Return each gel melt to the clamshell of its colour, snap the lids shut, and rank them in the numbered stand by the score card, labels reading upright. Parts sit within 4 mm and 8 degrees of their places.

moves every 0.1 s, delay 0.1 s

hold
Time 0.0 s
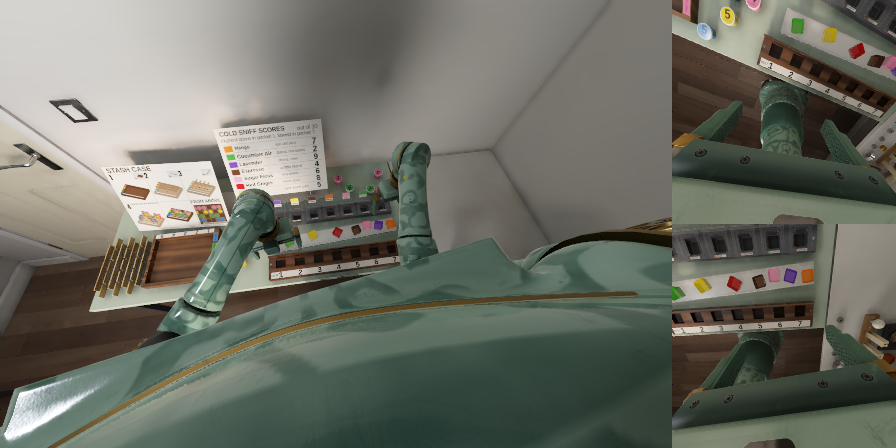C562 R543651348500600500595500530110e542604276 L459647309501600500595499530110e429603244

Re506501500
Re515502500
Re519503500
hold
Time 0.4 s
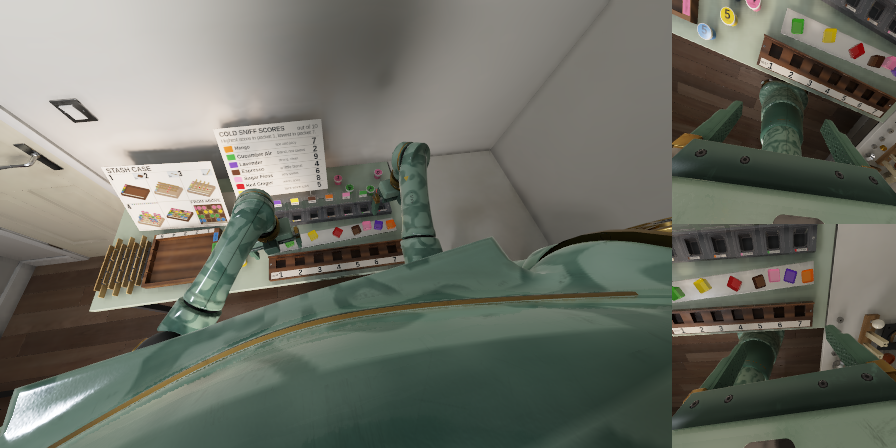C562 R543651348500600500595500530110e547604277 L459647309501600500595500530110e429603244

hold
R500499499
hold
hold
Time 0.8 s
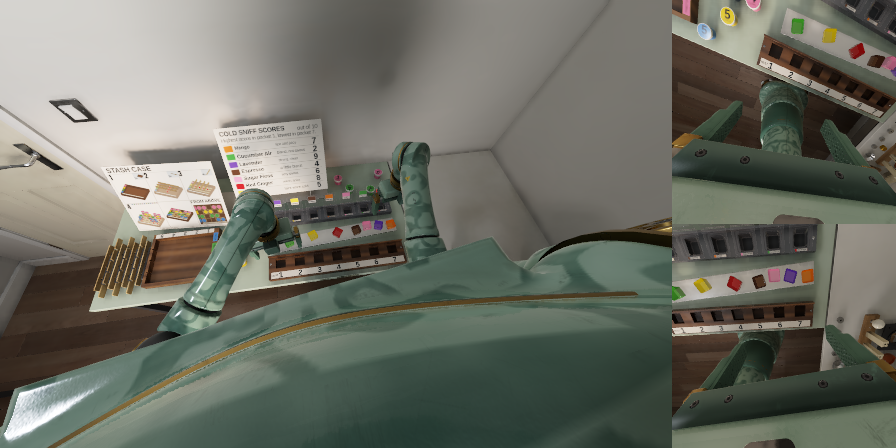C562 R543651348500600500595500531110e548605277 L459647309501600500595500530110e429603244

hold
B502503498
B506511495
B512522490
L496500500 B518532485
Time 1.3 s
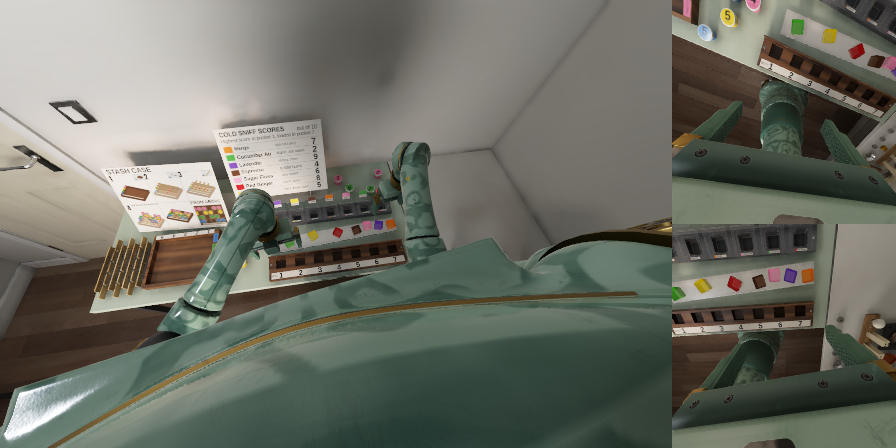C562 R542651348499600500595501531110e544605277 L458647309500600500595500531110e425603245

B523539481
B526545478
B528549476
B529551476
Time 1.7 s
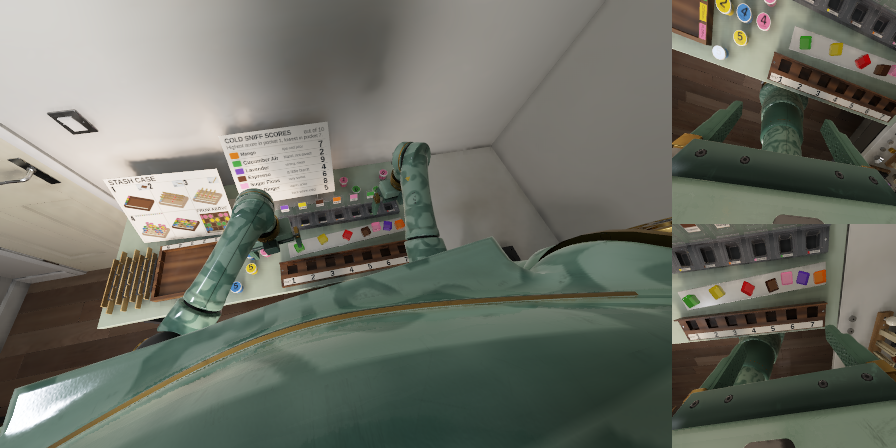C562 R543651348500600500595500531110e545605277 L459647309501600500595500531110e426603245

B529551476
B528548477
B525542480
B520535484
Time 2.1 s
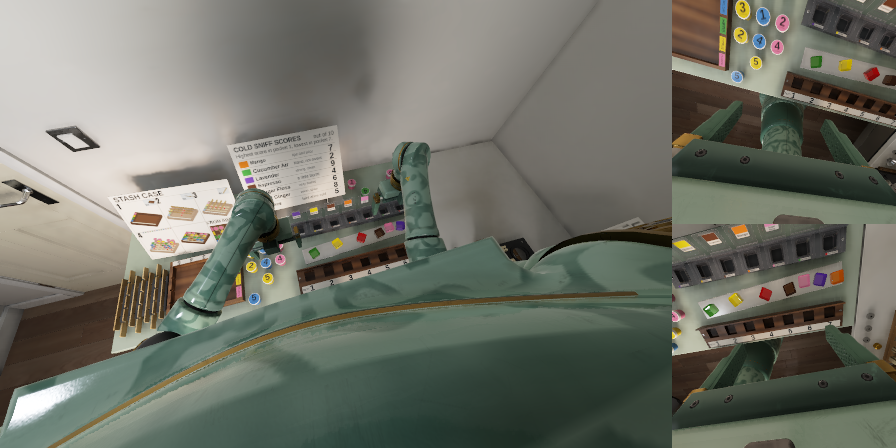C562 R543651348500600500595500531110e548605277 L459647309501600500595499530110e430603244

B515526488
B509516492
hold
hold
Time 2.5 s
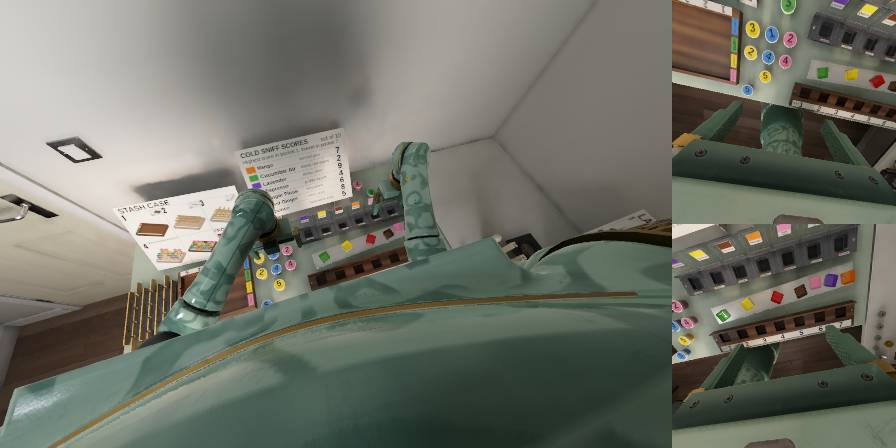C562 R543651348500600500595500530110e549605276 L459647309501600500595499530110e430603244

hold
hold
hold
hold
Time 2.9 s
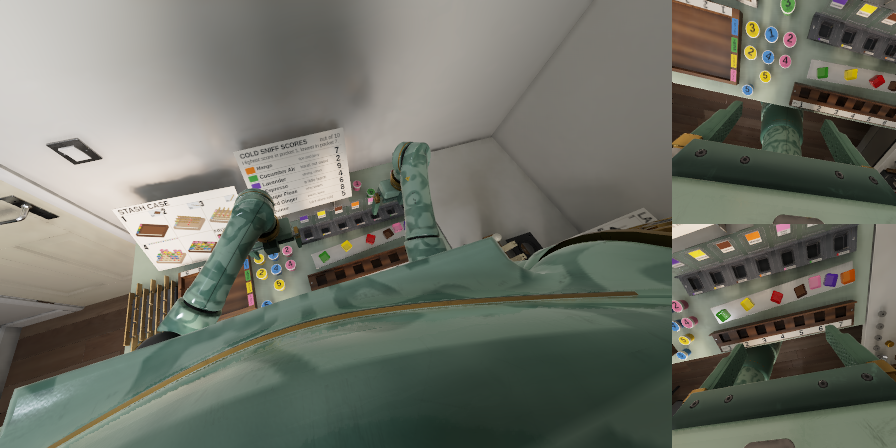C562 R543651348500600500595500531110e547605277 L458647309500600500595500530110e428603244

hold
hold
hold
R500503500e500504500 L500503500e500504500
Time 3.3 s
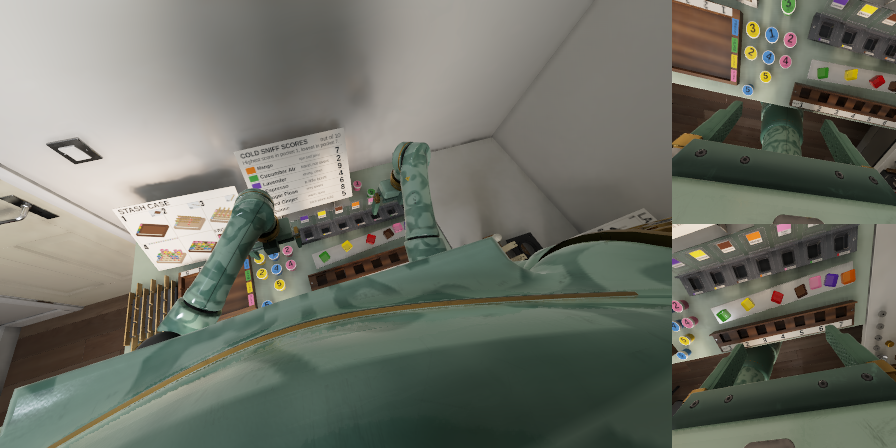C562 R543651348500600500595500531110e547605277 L459647309501600500595500530110e429603244

R499509500e500509500 L499509500e500509500
R499514500e500515500 L500515500e500515500
R500519500e500519500 L500519500e500519500
R501524500e499521499 L500523499e499521500
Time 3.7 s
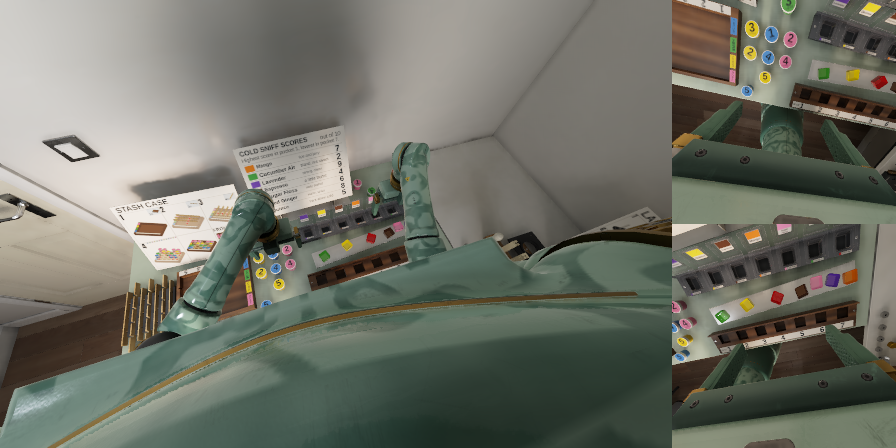C562 R543651348500600500595500531110e548605277 L459647309501600500595500530110e429603244

R501526499e497521499 L500526499e499521499
R500523499e498521499 L500524500e500521500
R499520500e500521500 L500521500e500521500
R500520500e500521500 L500519500e500521500
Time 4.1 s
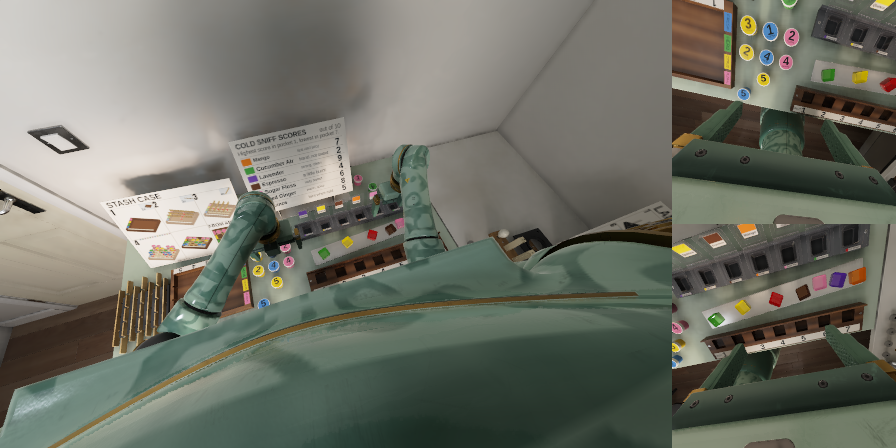C562 R543653347500600500595500530110e547605276 L459649309500600500595500531110e429603243

R500521500e500521500 L500520500e500521500
R500521499e500521500 L501521500e500521500
R500520500e500521500 L501520499e500521500
R500520500e500521500 L500520499e500521500
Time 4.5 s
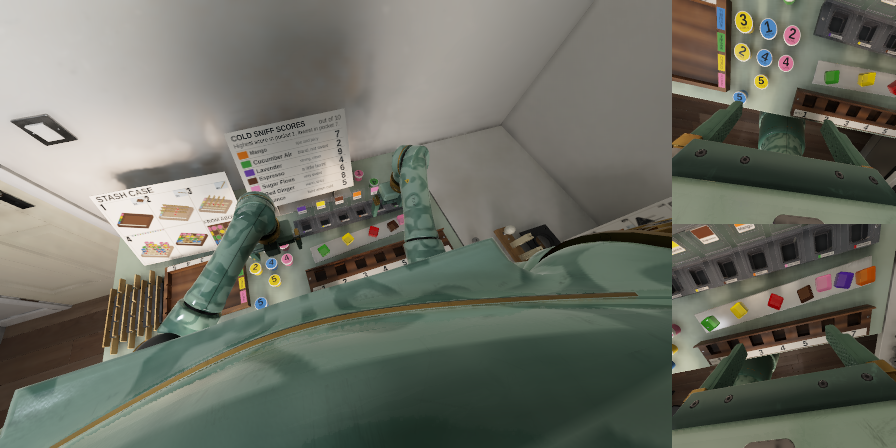C562 R543653347500600500595500531110e547605276 L459649308501600500595500531110e429603243

R500519500e500521500 L500520500e500521500
R500520499e500521500 L500520500e500521501
R500520500e500521500 L500520500e500521501
R500520500e500521500 L500520500e500521500
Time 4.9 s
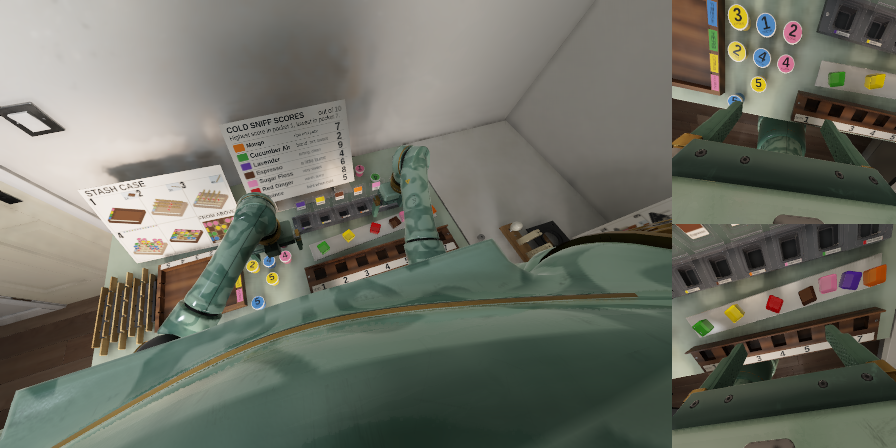C562 R543652347500600500595500531110e547605275 L459648308501600500595500531110e429603243

R500520500e500521500 L500521500e500521500
R500521499e500521500 L500521499e499521500
R500520499e501521500 L500519499e499521500
R500519500e501521500 L500518500e500521500
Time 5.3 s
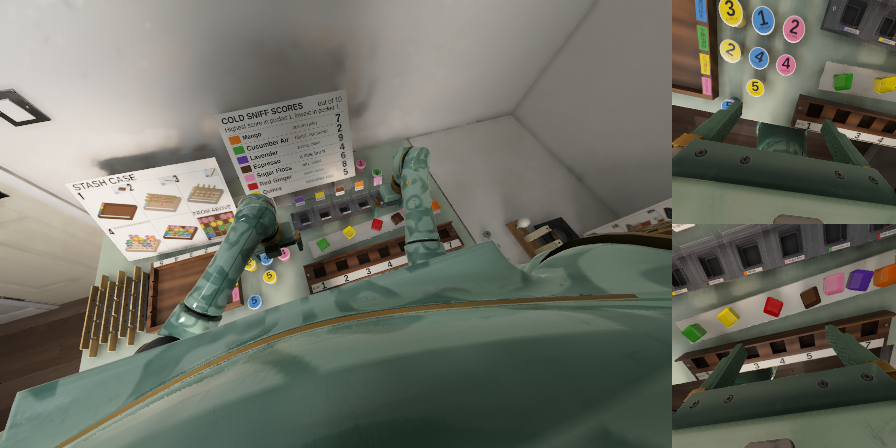C562 R544653346500600500595500530110e547605274 L459649307501600500595500530110e429603242

R500518500e501521501 L500518500e501521501
R500515500e502521501 L500516500e501522501
R500510500e503517501 L500510500e501517501
Re502509501 L500504500e501509501
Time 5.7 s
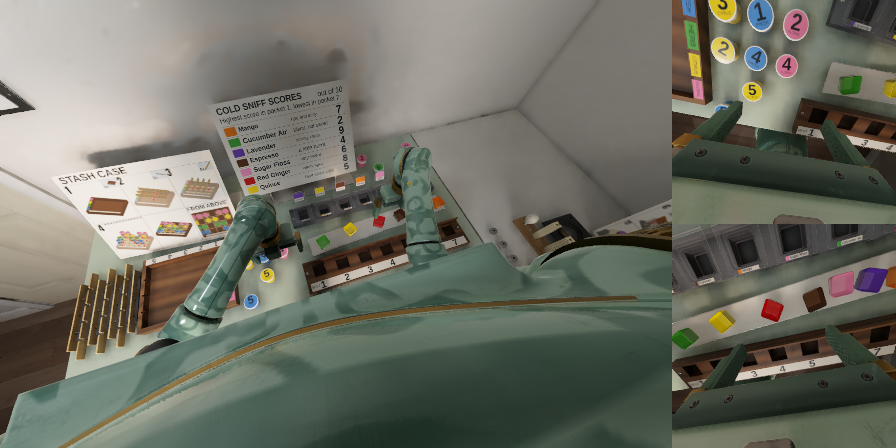C562 R544651345500600500595500531110e548605274 L460647306501600500595500531110e429604241

hold
hold
hold
hold
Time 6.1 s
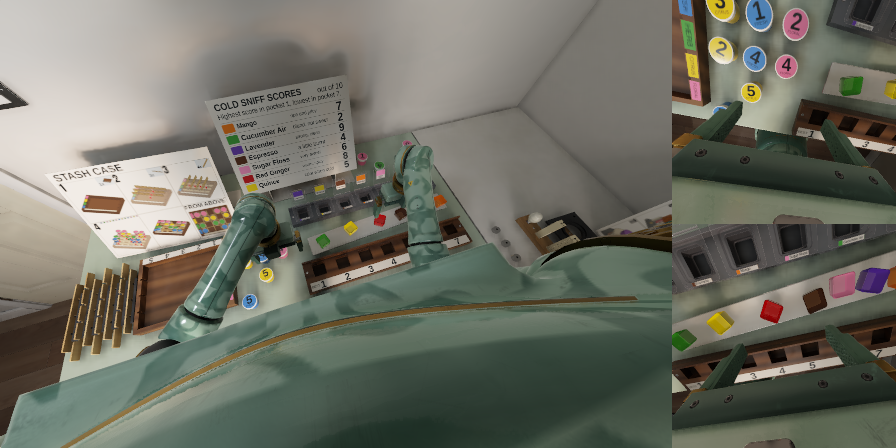C562 R544650345500600500595500530110e549605274 L460646306501600500595499530110e430604241

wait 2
Re502504500 Le501504500
Re503507501 Le502507500
Re505509502 Le502510501
R501499500e506510503 L500499500e503511501
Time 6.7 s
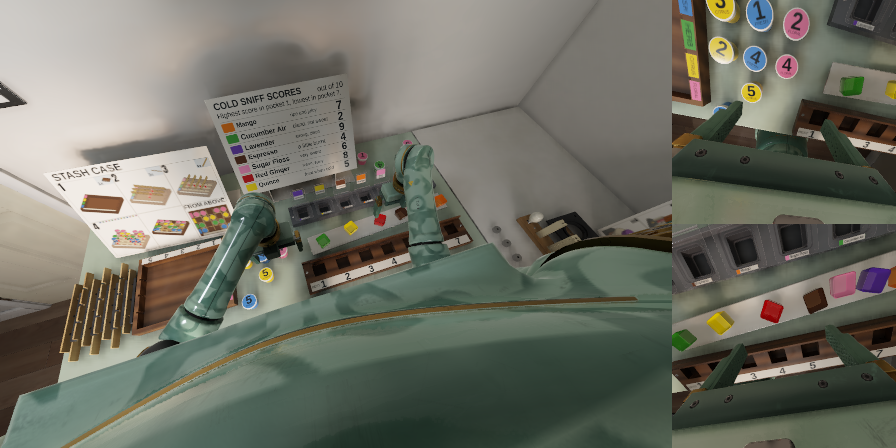C562 R544649344500600500595500530110e550605274 L460645305501600500595500531110e430604241

Re507512503 Le505513502
Re509514504 Le506515502
Re511515505 Le507516503
Re514516507 Le509518503
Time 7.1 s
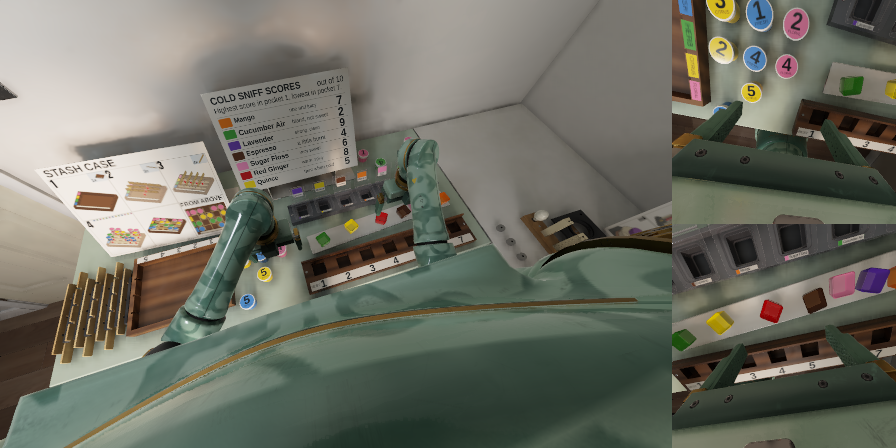C562 R545644344500600500595500531110e553605274 L460640305501600500595499530110e432604240

R500499500e517517508 L501499500e511519503
Re521517510 Le492516511
Re525516512 Le467510521
Re532513515 L499500501500500500500e457505526
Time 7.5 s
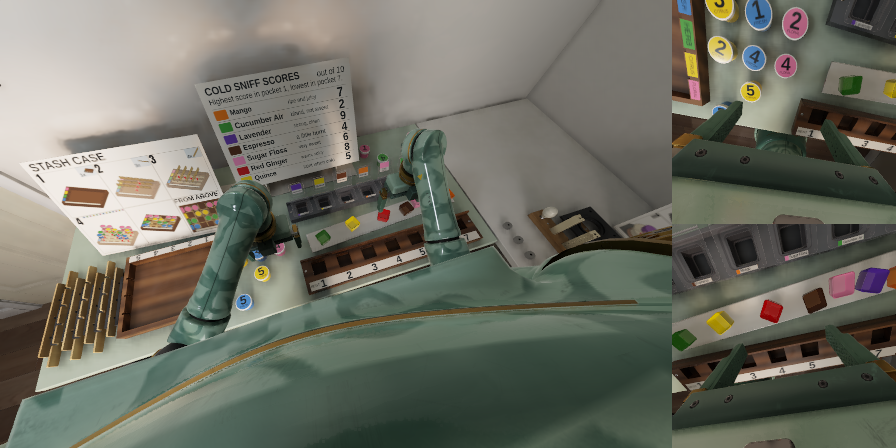C562 R545635342500600500595500531110e563606277 L461631303501600500595499530110e429604244

R500499501e543508520 L499500500e459502527
Re545504522 Le465500527
Re539502522 Le470500526
Re532502520 Le475499524
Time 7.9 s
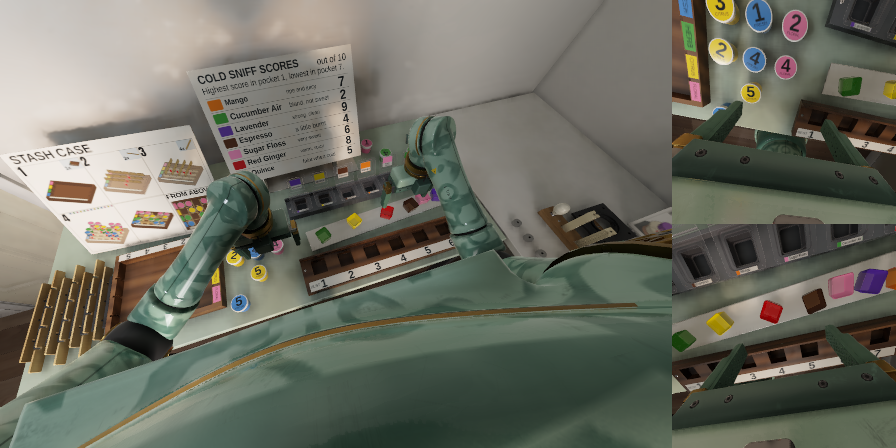C562 R546627340500600500595500531110e577600281 L461623301500600501595500530110e418597250

Re526501518 Le479499522
Re521502517 Le482499521
R500500500e517502515 L500500499e485499519
R500500500500501500500e514502513 Le488499517
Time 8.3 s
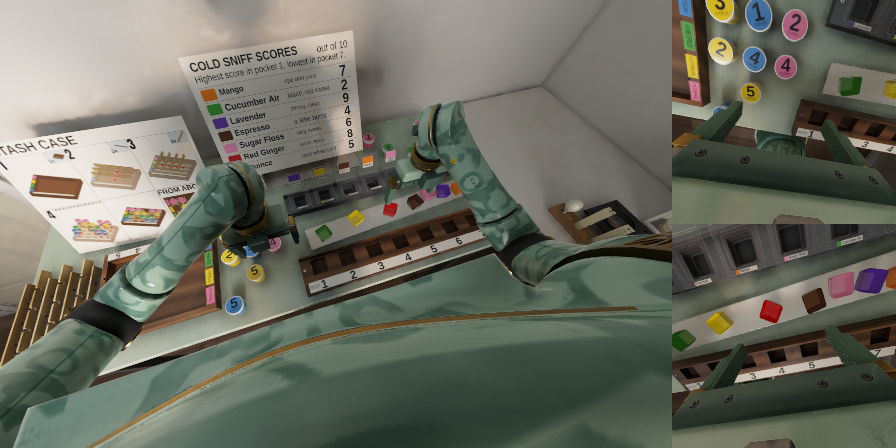C562 R546618337500600500595500531110e591592288 L462614298500600501595499530110e408587259

Re512501511 Le490500514
Re509502510 Le492500512
R500500500e507502508 Le494500510
Re506501506 L500501500e496500508
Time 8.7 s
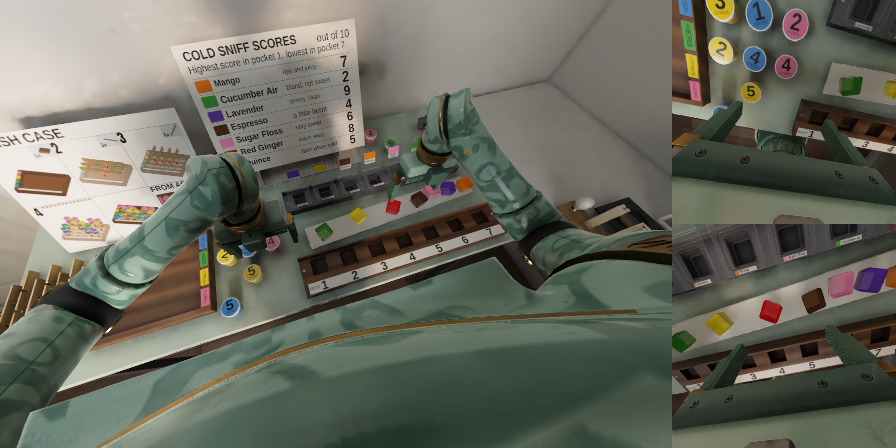C562 R547613336500600500595500530110e595587290 L463609297501600500595499530110e406582262

L500501500e497501506
hold
hold
hold
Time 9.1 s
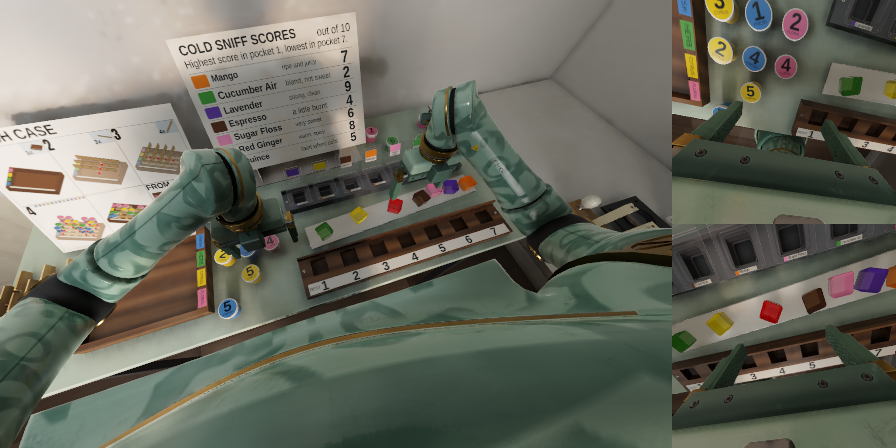C562 R547610335500600500595500530110e597585291 L463606296501600500595499530110e404579263

R494503498500497500460 L495500498
R485506498500494500460 L488500496
R472509496500490500460 L476500492e476493487
R462512494500485501477 L466501488e466488480
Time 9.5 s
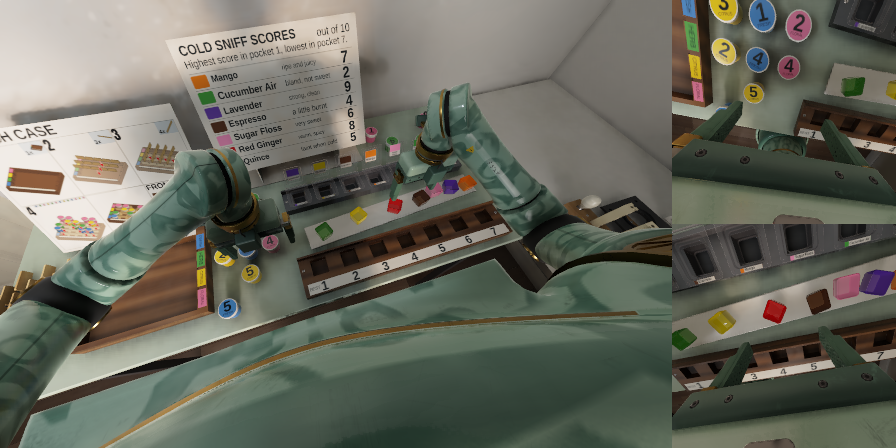C562 R544612334500600500594500534077e595586292 L460606295501600500595499530110e402579262

R455515493500483501500 L458500486e461484472
R453516493500482500500 L455500485e461482467
R456517493500483500500 L457500486e468486465
R462518494500486501500 L462500488e477492466
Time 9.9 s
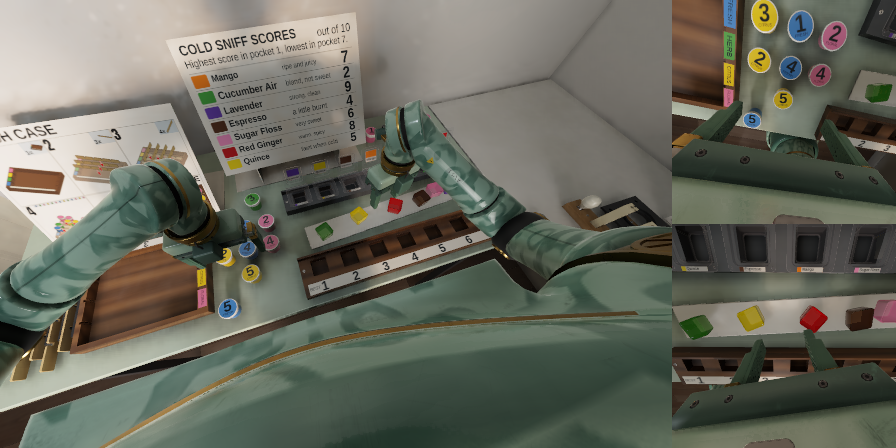C562 R526618332500600500583500556054e583590296 L444606290501600500595499530110e387573250

R475517496501492501500 L472499491e486496475
R487514497 L483500494
R496509499 L493500497
R499504500 L498500499
